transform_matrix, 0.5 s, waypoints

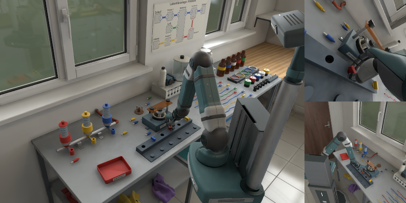R 167 -444 49, -16 -9 -98, 45 -89 0, 20, tips 15 29 124, 21 64 126, 4 64 125. Base. Camera 420 813 1025, -8 -85 -53, -100 7 5
matrix: 0.879 0.448 -0.162 0.167 0.440 -0.894 -0.086 -0.444 -0.183 0.004 -0.983 0.049; gripper: 0.020; thumb: 0.015 0.029 0.124; index: 0.021 0.064 0.126; middle: 0.004 0.064 0.125
base: 0.000 0.000 0.000

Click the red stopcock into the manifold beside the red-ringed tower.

matrix: 0.741 0.619 -0.259 0.168 0.582 -0.785 -0.211 -0.443 -0.334 0.005 -0.942 0.048; thumb: 0.016 0.029 0.125; index: 0.021 0.065 0.125; middle: 0.004 0.065 0.125
